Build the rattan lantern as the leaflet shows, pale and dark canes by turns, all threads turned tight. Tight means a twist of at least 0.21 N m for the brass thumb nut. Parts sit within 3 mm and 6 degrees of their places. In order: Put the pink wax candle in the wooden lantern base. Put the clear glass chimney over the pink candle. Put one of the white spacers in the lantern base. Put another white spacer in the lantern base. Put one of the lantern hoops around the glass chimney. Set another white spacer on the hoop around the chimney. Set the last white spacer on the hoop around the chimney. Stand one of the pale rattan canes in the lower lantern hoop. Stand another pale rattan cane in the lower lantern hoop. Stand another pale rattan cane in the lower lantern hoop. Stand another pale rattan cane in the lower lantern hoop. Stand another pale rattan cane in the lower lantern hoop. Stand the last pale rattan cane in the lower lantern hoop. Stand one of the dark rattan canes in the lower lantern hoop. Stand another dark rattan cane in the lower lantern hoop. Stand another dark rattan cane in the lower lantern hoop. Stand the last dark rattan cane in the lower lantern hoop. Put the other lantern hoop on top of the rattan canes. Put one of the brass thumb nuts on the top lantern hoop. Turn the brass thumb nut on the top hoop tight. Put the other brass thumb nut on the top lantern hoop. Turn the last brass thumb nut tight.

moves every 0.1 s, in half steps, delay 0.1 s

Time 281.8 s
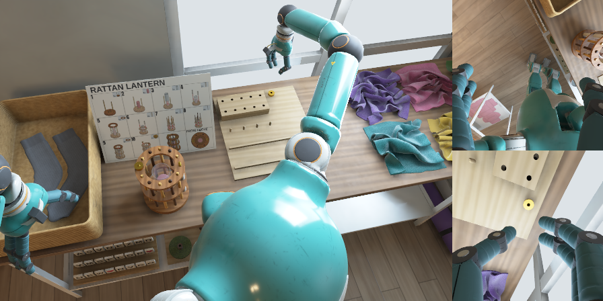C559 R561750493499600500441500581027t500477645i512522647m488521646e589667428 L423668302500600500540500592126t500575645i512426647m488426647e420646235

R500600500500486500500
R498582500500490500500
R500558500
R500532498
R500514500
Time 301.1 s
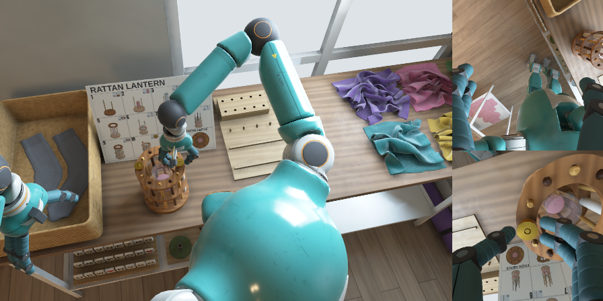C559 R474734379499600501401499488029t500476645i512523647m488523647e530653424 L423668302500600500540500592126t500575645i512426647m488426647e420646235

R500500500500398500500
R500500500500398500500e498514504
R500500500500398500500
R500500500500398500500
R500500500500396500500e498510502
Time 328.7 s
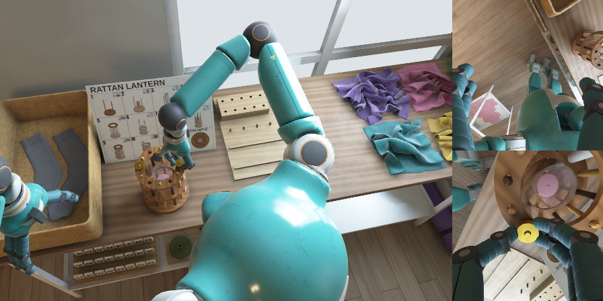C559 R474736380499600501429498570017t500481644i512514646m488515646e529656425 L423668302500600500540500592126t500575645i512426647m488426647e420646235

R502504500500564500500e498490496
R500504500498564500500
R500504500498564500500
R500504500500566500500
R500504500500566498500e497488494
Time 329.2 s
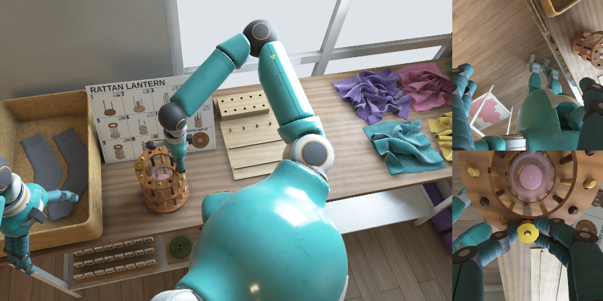C559 R474736380499600501482499598017t500481644i512514646m488515646e529654424 L423668302500600500540500592126t500575645i512426647m488426647e420646235

R500504500500564498500
R500504500500560500500
R500504500500538500500
R500504502500514500500
hold
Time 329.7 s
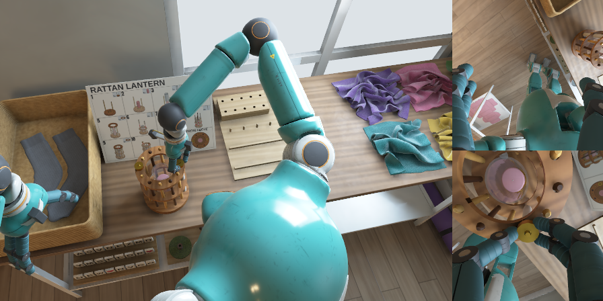C559 R474736380499600501533499594017t500481644i512514646m488515646e529652423 L423668302500600500540500592126t500575645i512426647m488426647e420646235

hold
R500502502498500500500t500515494i500487495m500488495
R500500502498496500500t500499500i500499500m500499500
R500498500500496500500t500499500i500501500m500501500
R500492500t500498500i500502500m500503500
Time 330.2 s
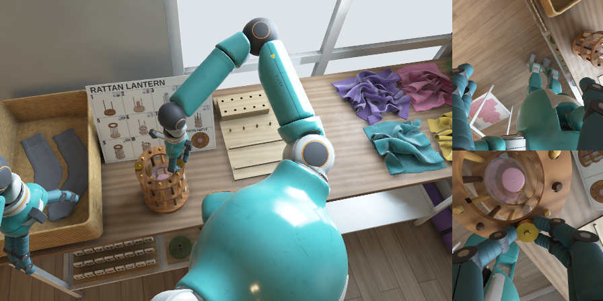C559 R475736380500600501532499595020t500479644i512515646m488515646e529652423 L423668302500600500540500592126t500575645i512426647m488426647e420646235

R500474500500502500500
R498452504500506500500
R488440523500500500500i500504500m500503500
R478436546500490500500t500501500m500503500
R468448565500484500500t500500501i500504500m500503501e520490502
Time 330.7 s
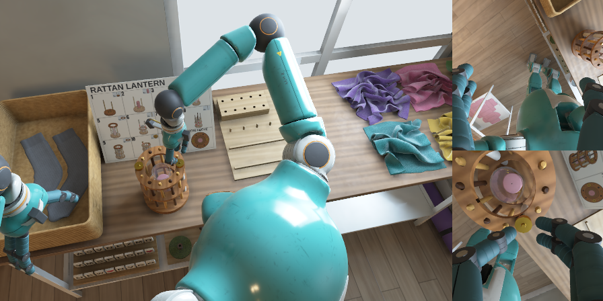C559 R473725383499600501532499595024t500477644i512519646m488519646e532649423 L423668302500600500540500592126t500575645i512426647m488426647e420646235

R461462577500480500500
R460468581500478500500
R460470583500478500500m500501500
R460468583500478500500
R461470577502480500500
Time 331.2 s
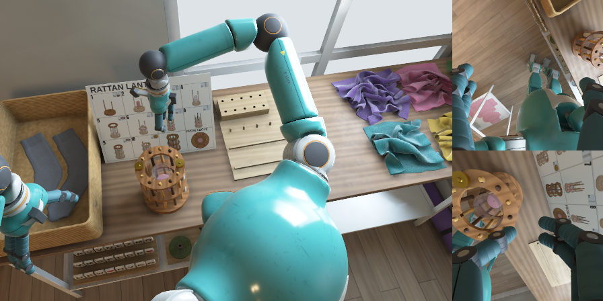C559 R463714405499600500513500599027t500477645i512521646m488522647e535650424 L423668302500600500540500592126t500575645i512426647m488426647e420645235

R468476561502484500500
R478482544502488500500
R488492525500492500500
R495496512
hold
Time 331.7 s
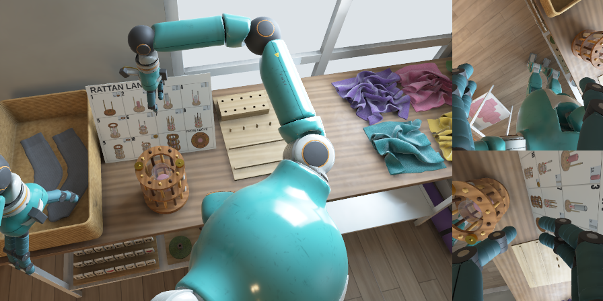C559 R457709417500600500501500600027t500477645i512522646m488522647e531652423 L423668302500600500540500592126t500575645i512426647m488426647e420645235

hold
hold
hold
hold
hold
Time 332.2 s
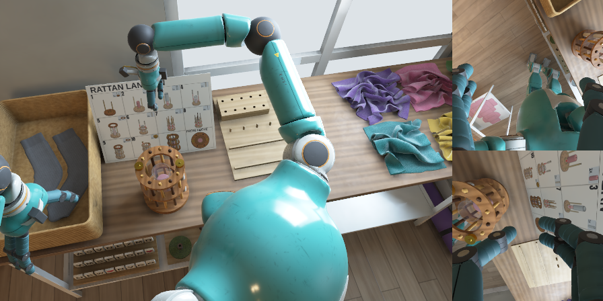C559 R457709418500600500501500600027t500477645i512522646m488522647e531652423 L423668302500600500540500592126t500575645i512426647m488426647e420645235

hold
hold
hold
hold
hold
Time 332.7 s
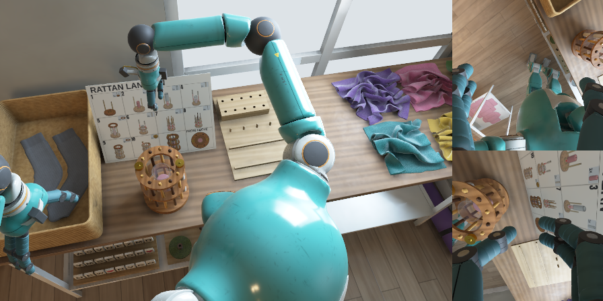C559 R457709418500600500501500600027t500477645i512522646m488522647e531652423 L423668302500600500540500592126t500575645i512426647m488426647e420645235

done
